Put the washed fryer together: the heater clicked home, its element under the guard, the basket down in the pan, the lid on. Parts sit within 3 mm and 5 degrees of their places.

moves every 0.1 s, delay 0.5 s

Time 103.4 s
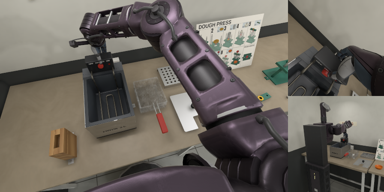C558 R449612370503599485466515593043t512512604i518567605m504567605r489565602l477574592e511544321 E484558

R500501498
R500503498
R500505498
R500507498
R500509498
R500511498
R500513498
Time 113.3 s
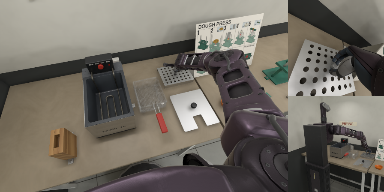C558 R548659392501600500525500597019t513523604i520555605m505553605r492534555l482533550e560574318 E484558

Rt500501500i500498500
Rt500507498i499499499m500497499
Rt501511497i499498499m500496499r500500497l501500498
Rt501509498m500497499
Rt501509498i500496499m500496499
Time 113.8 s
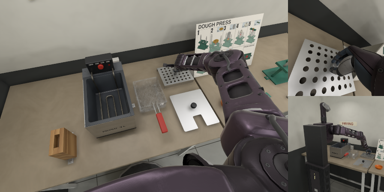C558 R548659392501600500525500597011t513526605i520549606m505551605r492534555l482533550e560574318 E484558

Rt501510497i499495498m500495498r500500498l501500498
Rr500500498
Rt501510497i499494498m500494498r500500498l500500498
R499492499r500500498l500500498
R499480499
R500464499t501511496r500500498l500501498
R500450499
R497442496500499500500t501513496m499493497r500501498
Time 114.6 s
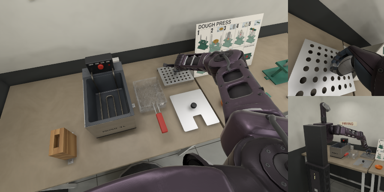C558 R548659392501600500525500597009t513528604i520549605m505550605r492534551l483533547e560574318 E484558

R494441492500497500500t501514495i498493497m499492496l500501499
R487445484500493500500t501515495
R481451476499489500500r499501499e524468489
R474458468499486501500l500501499e521472487
R469466462500483500500r500501499
